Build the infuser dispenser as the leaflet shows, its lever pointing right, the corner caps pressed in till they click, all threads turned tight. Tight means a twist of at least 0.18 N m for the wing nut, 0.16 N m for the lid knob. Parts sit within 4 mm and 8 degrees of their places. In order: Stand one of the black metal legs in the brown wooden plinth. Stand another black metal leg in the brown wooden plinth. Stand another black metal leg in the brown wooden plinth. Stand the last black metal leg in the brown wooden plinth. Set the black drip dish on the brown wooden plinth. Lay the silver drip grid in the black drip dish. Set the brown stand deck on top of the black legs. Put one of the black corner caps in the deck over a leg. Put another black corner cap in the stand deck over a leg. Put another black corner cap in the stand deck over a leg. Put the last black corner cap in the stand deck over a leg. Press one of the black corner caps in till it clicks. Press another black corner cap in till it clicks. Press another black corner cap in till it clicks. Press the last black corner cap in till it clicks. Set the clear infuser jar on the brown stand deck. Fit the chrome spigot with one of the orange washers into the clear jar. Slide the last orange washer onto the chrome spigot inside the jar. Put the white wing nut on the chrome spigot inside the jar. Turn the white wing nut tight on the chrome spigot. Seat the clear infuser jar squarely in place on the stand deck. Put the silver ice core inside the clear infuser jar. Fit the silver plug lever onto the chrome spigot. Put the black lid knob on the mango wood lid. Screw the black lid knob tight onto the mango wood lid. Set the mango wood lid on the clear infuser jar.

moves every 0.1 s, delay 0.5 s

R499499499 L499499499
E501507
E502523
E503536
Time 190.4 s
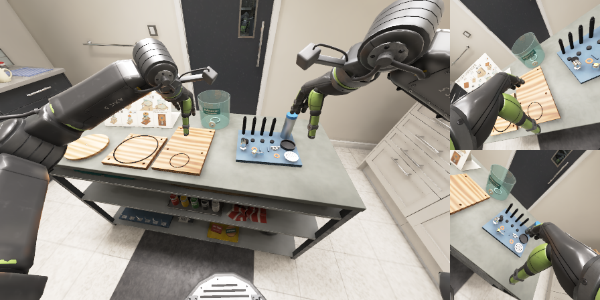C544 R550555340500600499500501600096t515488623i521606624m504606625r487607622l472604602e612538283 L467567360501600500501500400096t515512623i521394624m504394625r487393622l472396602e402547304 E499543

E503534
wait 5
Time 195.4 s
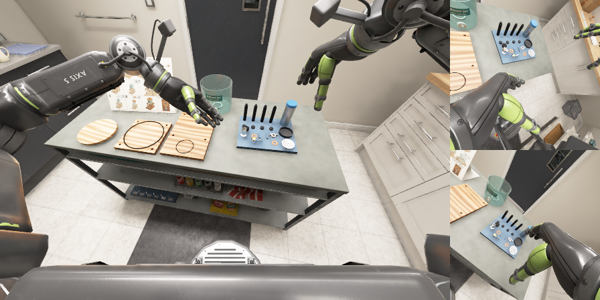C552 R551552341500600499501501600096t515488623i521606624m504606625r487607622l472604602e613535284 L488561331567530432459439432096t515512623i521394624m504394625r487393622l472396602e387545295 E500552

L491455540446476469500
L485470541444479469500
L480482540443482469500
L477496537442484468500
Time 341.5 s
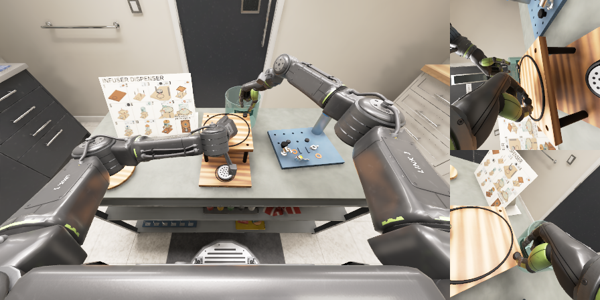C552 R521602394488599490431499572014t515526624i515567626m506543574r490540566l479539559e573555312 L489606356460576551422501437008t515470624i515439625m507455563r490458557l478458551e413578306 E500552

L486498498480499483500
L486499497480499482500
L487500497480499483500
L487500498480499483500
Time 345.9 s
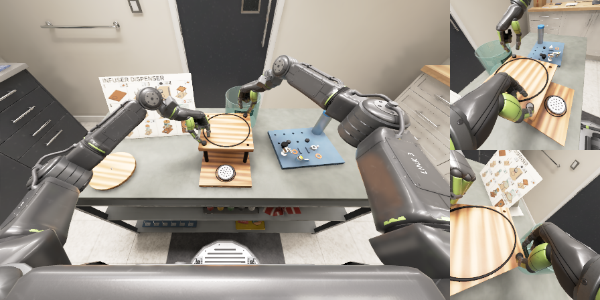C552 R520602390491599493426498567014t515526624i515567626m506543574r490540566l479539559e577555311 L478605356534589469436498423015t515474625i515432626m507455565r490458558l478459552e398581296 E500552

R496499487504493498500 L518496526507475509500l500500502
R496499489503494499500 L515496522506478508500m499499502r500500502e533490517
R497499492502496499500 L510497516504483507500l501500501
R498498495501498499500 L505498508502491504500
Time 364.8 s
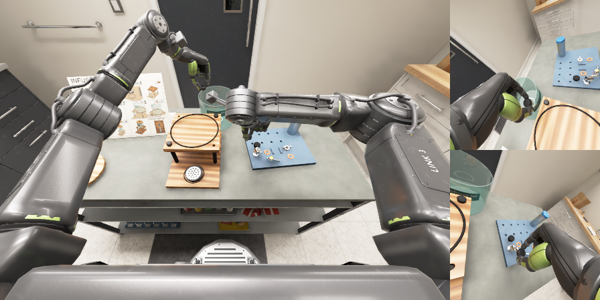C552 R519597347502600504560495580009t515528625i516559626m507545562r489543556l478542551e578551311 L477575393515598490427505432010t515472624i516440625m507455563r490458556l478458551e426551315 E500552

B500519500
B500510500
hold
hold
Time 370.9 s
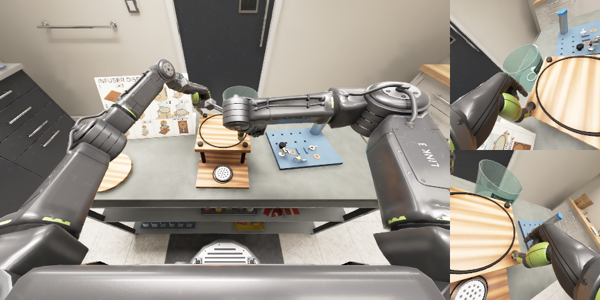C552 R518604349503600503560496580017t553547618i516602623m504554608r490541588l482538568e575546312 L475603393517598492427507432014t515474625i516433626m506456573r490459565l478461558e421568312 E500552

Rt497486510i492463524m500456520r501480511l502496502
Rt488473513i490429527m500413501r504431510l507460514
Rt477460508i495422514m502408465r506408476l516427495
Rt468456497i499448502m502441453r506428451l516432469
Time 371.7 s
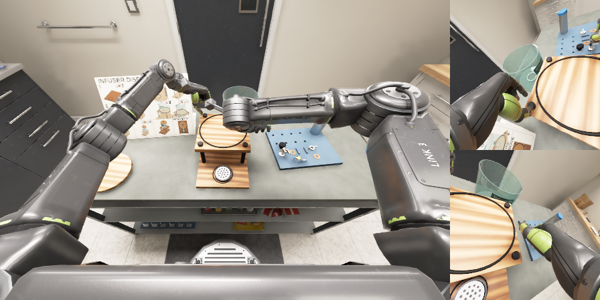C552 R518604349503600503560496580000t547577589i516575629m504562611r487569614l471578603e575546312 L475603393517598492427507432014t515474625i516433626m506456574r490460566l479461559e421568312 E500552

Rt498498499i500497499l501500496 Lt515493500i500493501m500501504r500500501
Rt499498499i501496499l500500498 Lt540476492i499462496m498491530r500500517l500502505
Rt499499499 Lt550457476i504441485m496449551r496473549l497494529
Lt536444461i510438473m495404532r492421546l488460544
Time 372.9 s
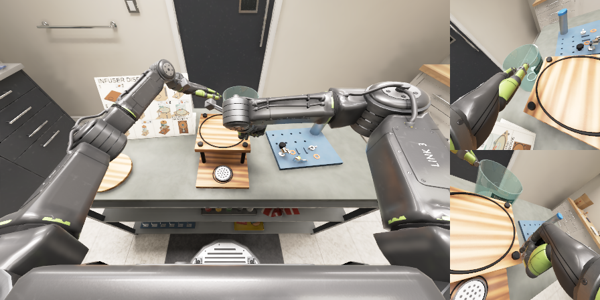C552 R518604349503600503560496580000t521544580i518548625m507543574r490540566l478539560e575546312 L475603393517598492427507432026t559398575i526360600m504353609r483360603l458386593e421568312 E500552

Lt475532494i501527496m502518468r504531453l519534461
Li500508498l509507475
Lt493506497i500503499m500501494r500500492l501501490
Lm500500495l500500495
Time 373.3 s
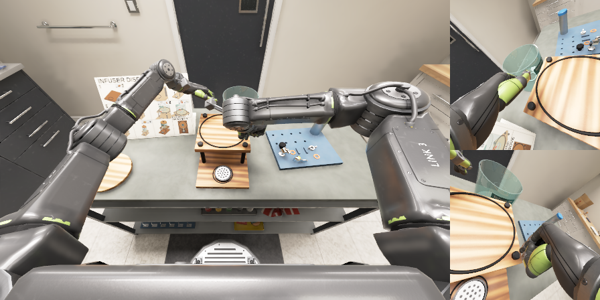C552 R518604349503600503560496580000t521544580i518548625m507543574r490540566l478539560e575546312 L475603393517598492427507432000t547422588i517424629m504438611r486429615l459428603e421568312 E500552

R499501497503500498500e496497501 L500499498502500500500t498502498
R498504496506500496500e489495503 L500499498503500500500r500500499
R497507494509499493500e483493504 L499499497504499500500l500500499
R496508494511499492500e480489504 L499498497506499500500
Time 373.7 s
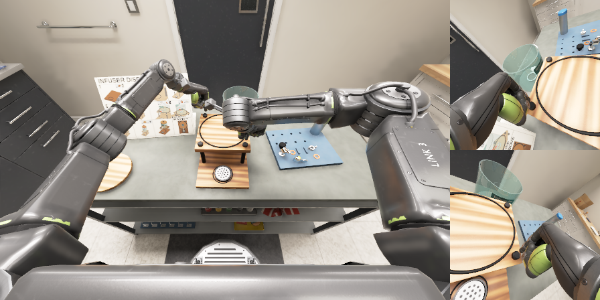C552 R518604349503600503560496580000t521544580i518548625m507543574r490540566l478539560e575546312 L474603393517598492427507432000t522454582i517451625m506457577r490460567l478461562e421568312 E500552

R498511494508500495500e483494503 L498502496506499500500
R499508496e490498502 L499498497506499500500
R501510497e496501501 L500499497506499500500
R501514497i500498499 L500501498506500501500
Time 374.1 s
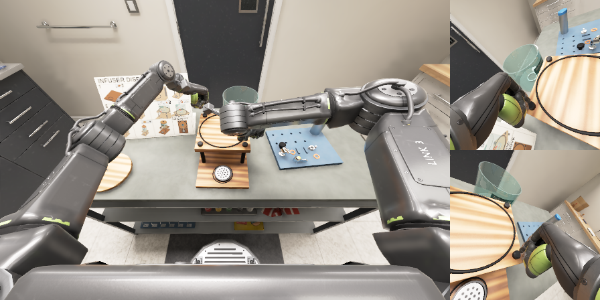C552 R517606348509599511559486579000t521544580i518548625m507543574r490540566l478539560e571544313 L474603393517598496427510432000t521456580i517452625m506456575r490460566l478461560e418569311 E500552

R501517496 L500500498506500500500
R501520495 L500499499506499500500
R501522495i500497499 L500501499505499500500
R501523494i501493498 L501500500504500500500
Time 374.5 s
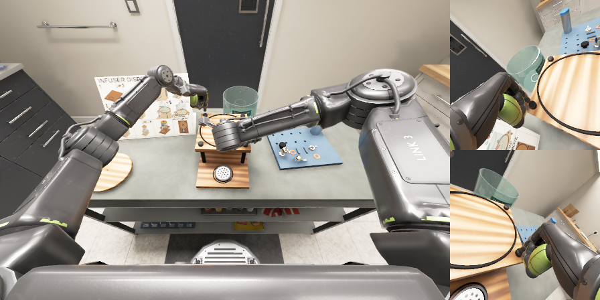C552 R517609347513597519559477577000t521544580i518549625m507543574r490540566l478539560e567541314 L474603393517598505428516432000t521456580i517452625m506456575r490460566l478461560e414572309 E500552

hold
Ri500495499
Ri501494498
Ri501492498
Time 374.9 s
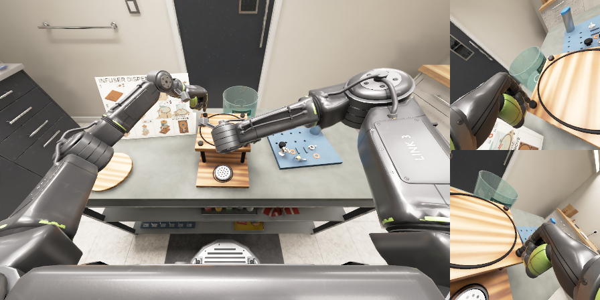C552 R516608348513597522559475577000t521544580i517552626m507543574r490540566l478539560e566541315 L473603393517598514429522433000t521456580i517452625m506456575r490460566l478461560e410574308 E500552

hold
Ri501492497
L501500502
R503522496494499500500 L502501503
Ri502489496
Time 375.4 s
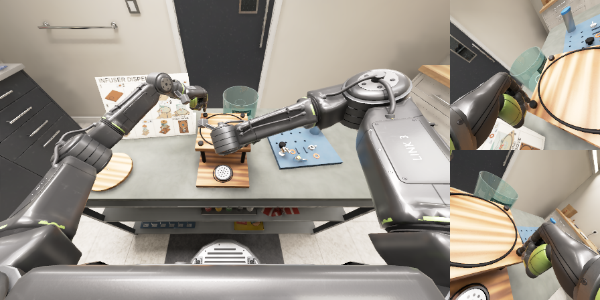C552 R516608348513597523559474577000t521544580i517551625m507543574r490540566l478539560e565541315 L473603393517597516429523434000t521456580i517452625m506456575r490460566l478461560e410574307 E500552

Ri502488496
hold
Ri502490496
R502519495i502489496 L500501500
R501512495 L500503500
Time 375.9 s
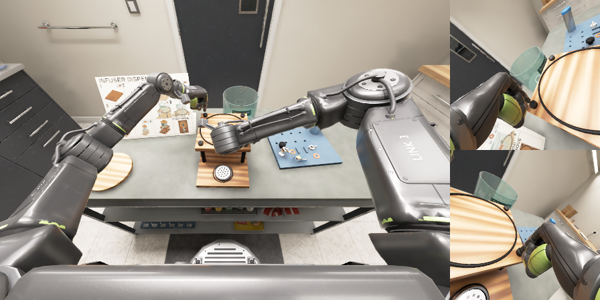C552 R516608348514596523558474577000t521544580i517551626m507543574r490540566l478539560e565541315 L474603394517597516429523434000t521456580i517452625m506456575r490460566l478461560e410574308 E500552

R500503496 L500504500
R499491500496498500500i501491497 L500505499
R500485506496493500500i501493497 L499505498
R501486515496486500500i500498499e515487495 L499504498
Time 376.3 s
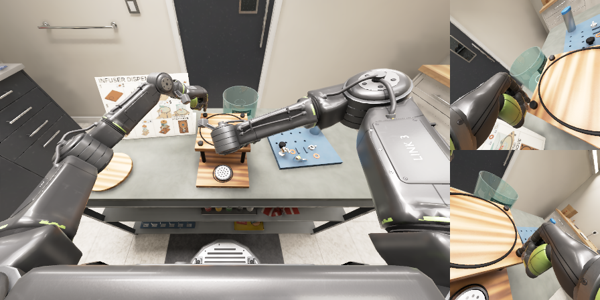C552 R516608348514597522559474577000t521544580i517548625m507543574r490540566l478539560e566541315 L473603394517597516429523434000t521456580i517452625m506456575r490460566l478461560e410575307 E500552

R502493522496479500500i499503501e521489493 L500503497
R503498526496476500500i499505502 L501503498
R504500527495476500500i499506503 L500505498i500502500
R503499529495475500500 L500507499
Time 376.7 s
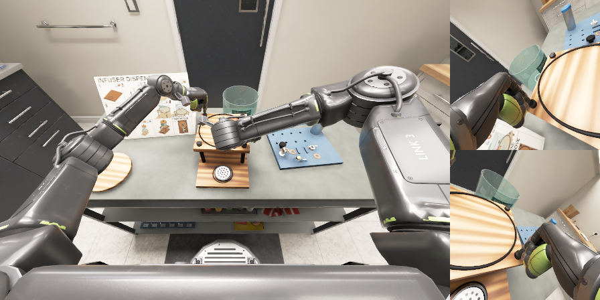C552 R516605348513598518555478581000t521543580i518541622m507543574r490540566l478539560e568538313 L473606393517597515429523434000t521456580i517452625m506456575r490460566l478461560e410576305 E500552

R502500529495475500500 L500509499i500501500
R502500529495475500500e515501494 L499511498i500499500
R502500529495475500500e510501496 L499513497
R502499529495475501500e506503498 L498515497
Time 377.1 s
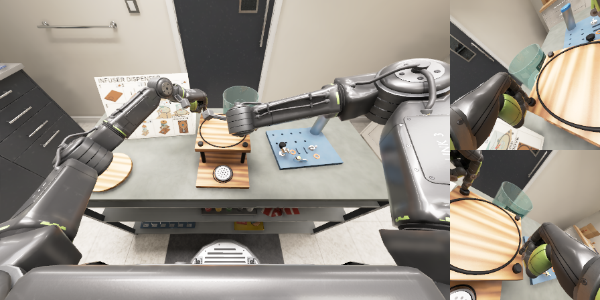C552 R516604359508599514526484595000t521544580i518545624m507543574r490540566l478539560e577536310 L473607393517597516429523434000t521456580i517452625m506456575r490460566l478461560e409576306 E500552

R501500529495475501500 L498517498i500498501
R501500530495475500500 L497518498i499497501
R501500530495476500500 L497519497i499498501
R501500529496476500500 L497520497i500499500
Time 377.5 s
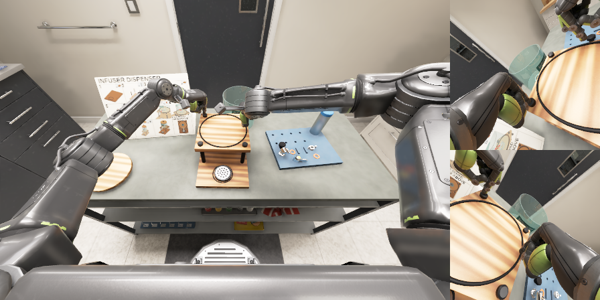C552 R517605373504600508485493599000t521544580i518546624m507543574r490540566l478539560e583536308 L473607394518597517429525434000t521456580i517452624m506456575r490460566l478461560e409577306 E500552

R501500527497477500500 L497520497
R500500522497481500500 L496521497
R500500515498487500500 Li500501500
R500500507499493500500 Li500502500
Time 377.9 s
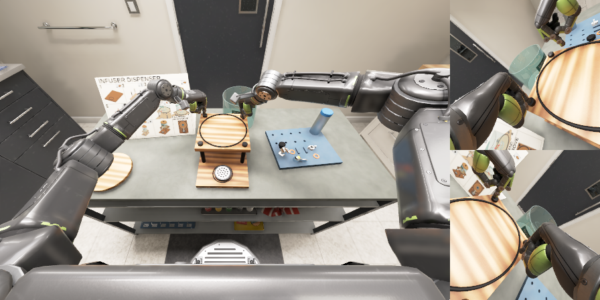C552 R518605384502600501456500590000t521544580i518546624m507543574r490540566l478539560e581540310 L472608394519597517429525434000t521456580i517452624m506456575r490460566l478461560e409577306 E500552

Li500503499
Li500501499
hold
Li500501500
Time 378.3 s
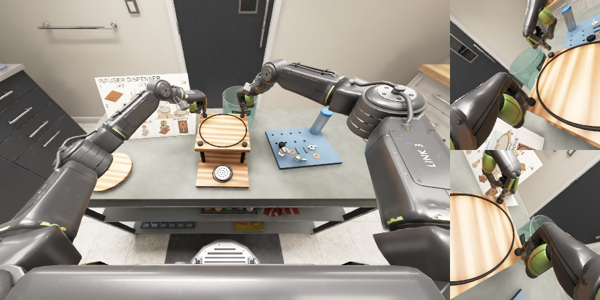C552 R518605393502600497433504574000t521544580i518546624m507543574r490540566l478539560e573548314 L472607394519596518429526434000t521456580i517451625m506456575r490460566l478461560e408578306 E500552

Li499497501
R499500501 Li500503499
Li500501499
L497522498i500501500
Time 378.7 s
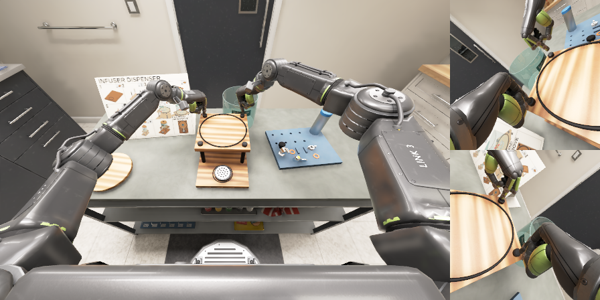C552 R518605393502600497432504573000t521544580i518546624m507543574r490540566l478539560e572549314 L472607394519596518429526434000t521456580i517451625m506456575r490460566l478461560e408578306 E500552

R499500501 Li500499500
Li500499500
Li501503498
R500501500502500502500 L498515498
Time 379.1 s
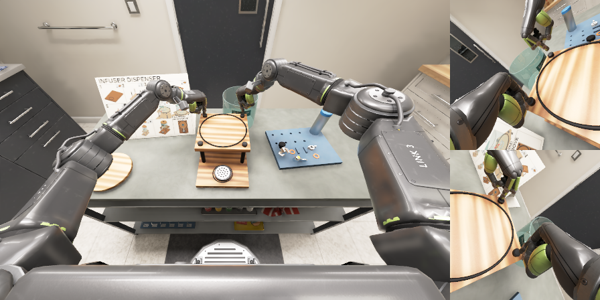C552 R518605394502600497432504573000t521544580i518546624m507543574r490540566l478539560e572549314 L472607394519596518429526434000t521456580i517451625m506456575r490460566l478461560e409578306 E500552

R501502499505500504500 L498508498
R502502497508500507500 L500497496i500502499
R502502495510500510500 L501486493i500502499
R502503494510500510500e525507489 L502483480i500502499
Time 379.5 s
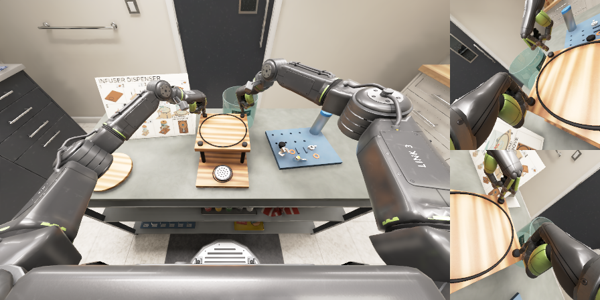C552 R518605394502600497432504573000t521544580i518546624m507543574r490540566l478539560e571549314 L472608394519596518429526434000t521456580i517452624m506456575r490460566l478461560e409578306 E500552

R502505493509500509500e519509491 L501489464i499497501
R501506495506500505500 L500498454
R501510497502500502500 L499501454i499495502e473505481
R500511498 L499500456i500498501e475502481
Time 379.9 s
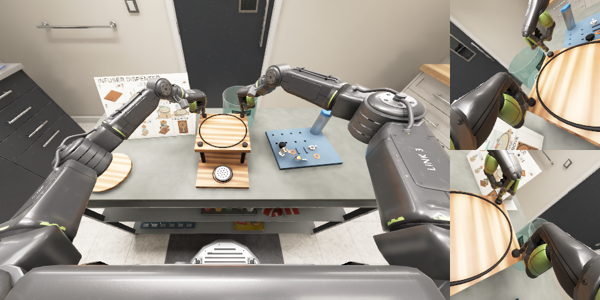C552 R518606392493599508432490573000t521544580i518546624m507543574r490540566l478539560e581551309 L472606392517597515429523434000t521457580i518456623m506456575r490460566l478461560e408576304 E500552

R501515498 L500502456
R503517498i499502501 L501501457i500499500
R504520497 L501501457
R504522496i499503501 L500501463
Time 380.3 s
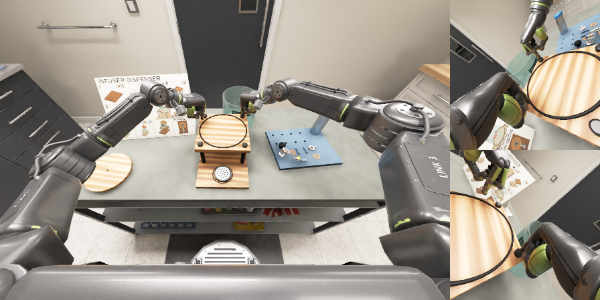C552 R519608392484597517434477571000t521544580i518546624m507543574r490540566l478539560e587554307 L472603376517597516429523434000t521457580i518454624m506456575r490460566l478461560e396578297 E500552

R505523496i499504501 L500501472i500501500
L501501485i500500501
Li500501500
Ri499504501 L501500501i499500500
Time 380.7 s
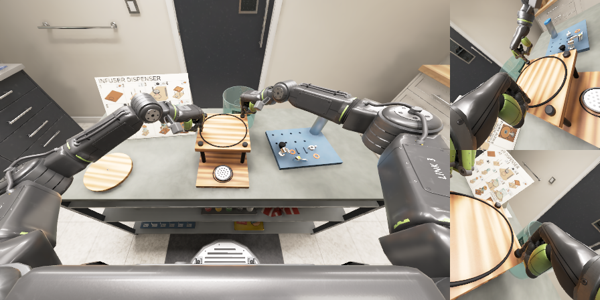C552 R519609393483597518434475571000t521544580i517546624m507543574r490540566l478539560e587556308 L472604358517597516429523434000t521456580i517453624m506456575r490460566l478461560e387579290 E500552

Li500499500
hold
R503520498 L501503502
R503518498 L500507503i500498501
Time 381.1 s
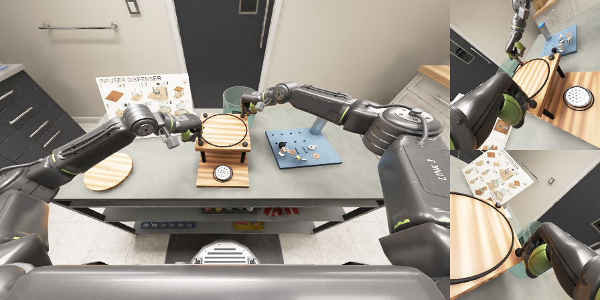C552 R519609393482597519434474571000t521544580i517547624m507543574r490540566l478539560e588556308 L472604350517597516429523434000t521456580i517453624m506456575r490460566l478461560e384579286 E500552

R502513498 L500510502i499498501
R502509499 L499510501
R501504499i499505502 L499510500
R500499499 L498512499
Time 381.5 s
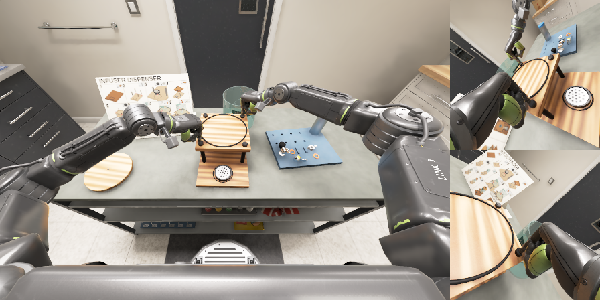C552 R519609393482597519434474571000t521544580i517548624m507543574r490540566l478539560e588556308 L472604350517597516429523434000t521456580i518455624m506456575r490460566l478461560e384579286 E500552

R499495499i499504501 L497515498i500498501
R498491500 L496518498
R498489501i500497499 L495520497
R498491501i501496499 L494521497i499497501
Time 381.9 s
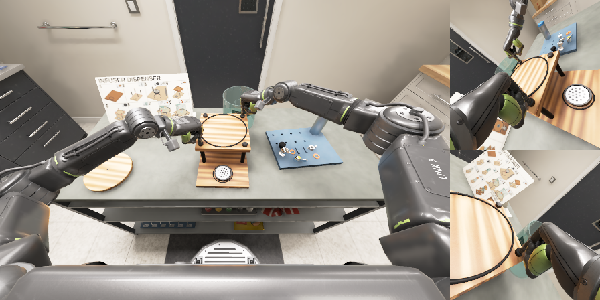C552 R519608392483597517434476571000t521544580i517548625m507543574r490540566l478539560e587555308 L472607350518597516429524434000t521456580i517453624m506456575r490460566l478461560e384580285 E500552

R499494501 Li499497501
Li499497501
Li500498500
Li500499500
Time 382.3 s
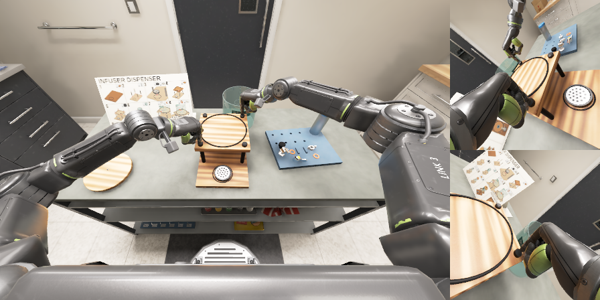C552 R519606392484597516433477571000t521544580i517552626m507543574r490540566l478539560e587554308 L471608351519597518429526434000t521456580i518453624m506456575r490460566l478461560e383581284 E500552

hold
Li499496501
Li499500500
R499501501 Li499495502
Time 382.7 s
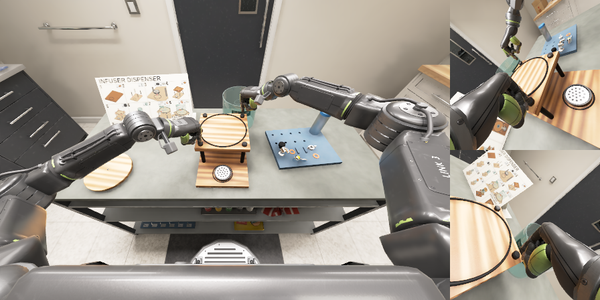C552 R519604393484597516433477571000t521544580i517548625m507543574r490540566l478539560e586553309 L471607350519596518429527435000t521456580i517451625m506456575r490460566l478461560e382581283 E500552

Li500501500
Li499497501
Li499500500
Li500501500
L497518499i500502499
L497510500
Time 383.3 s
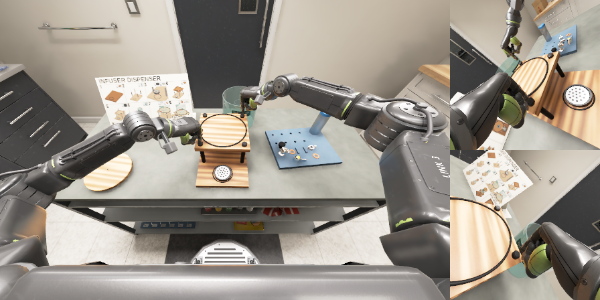C552 R519604393484597516433477571000t521544580i517548625m507543574r490540566l478539560e586553309 L471607350519596518429527435000t521456580i517451625m506456575r490460566l478461560e382581283 E500552

L498500500497499503500
L499492500i500503499
L501483499i500504499
L503476498i500502500
L503478497i500499500
L502488498
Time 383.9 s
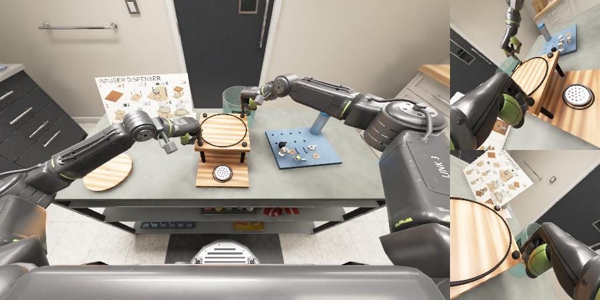C552 R519605393484597516433478571000t521544580i517548625m507543574r490540566l478539560e586553308 L471607350518597517429525434000t521456580i517451625m506456575r490460566l478461560e383580284 E500552

Li500498501
Li500498501
hold
L500499499
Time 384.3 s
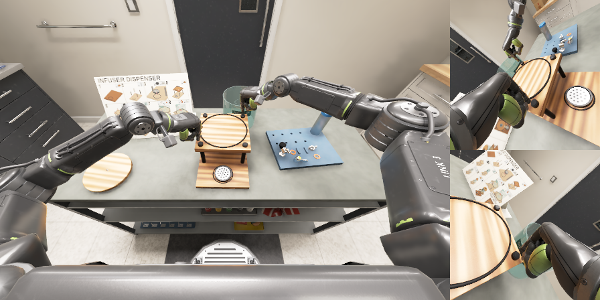C552 R519605392485597516433478571000t521544580i517548625m507543574r490540566l478539560e587553307 L471600349517597516429523433000t521456580i518454624m506456575r490460566l478461560e384577285 E500552

hold
L499498497
hold
hold
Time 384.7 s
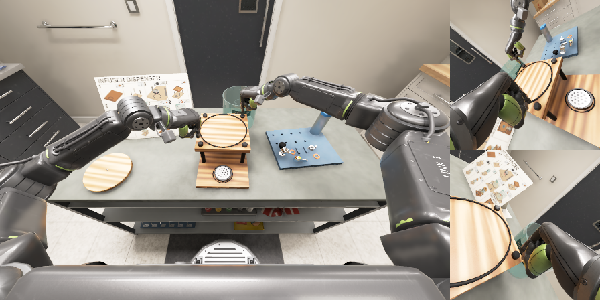C552 R519605392485597516433478571000t521544580i517548625m507543574r490540566l478539560e587553307 L471599349517597516429523433000t521456580i518453624m506456575r490460566l478461560e384577286 E500552

hold
R501494499
R501490499e499493501
R500492498 Le501497502
hold
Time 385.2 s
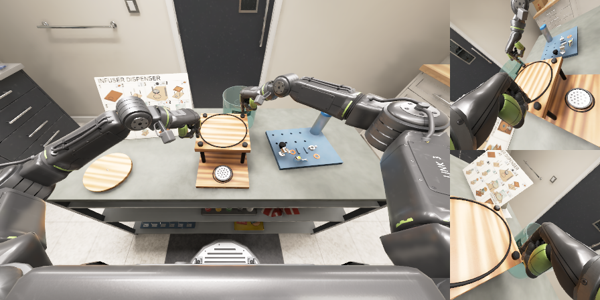C552 R519605392485597516433478571000t521544580i517548625m507543574r490540566l478539560e587553307 L471599349517597516429523433000t521456580i518453624m506456575r490460566l478461560e383577285 E500552

R500498499
hold
Li499499500
Lt500499508i499491503m500500504
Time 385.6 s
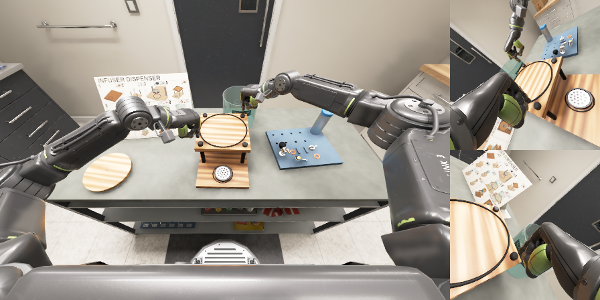C552 R519602392485597516433478571000t521544580i517548625m507543574r490540566l478539560e587550307 L471598349517597515429523433000t521456580i518453624m506456575r490460566l478461560e383576285 E500552

R500499498 Lt498508529i500473505m499496521
Lt496532543i502458504m499474543
Lt495551534i504452498m500449544l501500500
Lt497546515i506467496m501444528
Lt498529500i505481496m501461508
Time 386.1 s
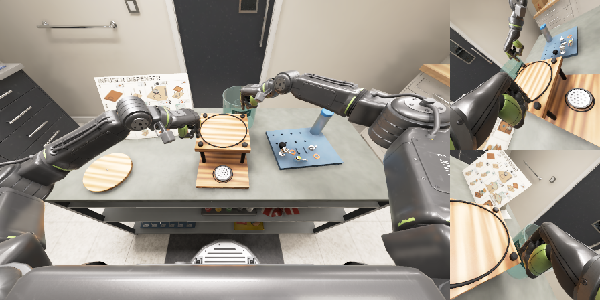C552 R519602392485597516433478571000t521544580i517548625m507543574r490540566l478539560e587550307 L471599349517597516429523433000t521456580i517453624m506456575r490460566l478461560e383576285 E500552

Lm501482500
hold
hold
Rt500501506i499507502m499500503
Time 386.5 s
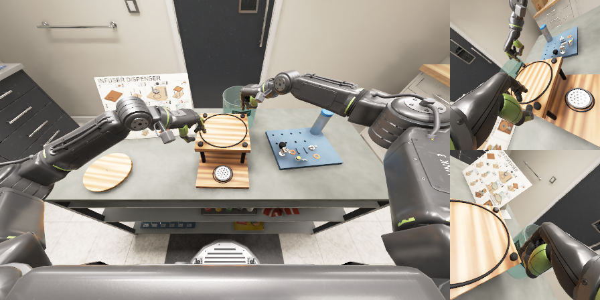C552 R519602392485597516433478571000t521544580i517548625m507543574r490540566l478539560e587550307 L471599349517597516429523433078t516500625i521403627m505412625r490460566l478461560e383576285 E500552

Rt498493527i499525505m499503520
Rt496470542i501541503m498524541
Rt495452536i505546498m500547544l501500500
Rt496451517i505531497m501552530
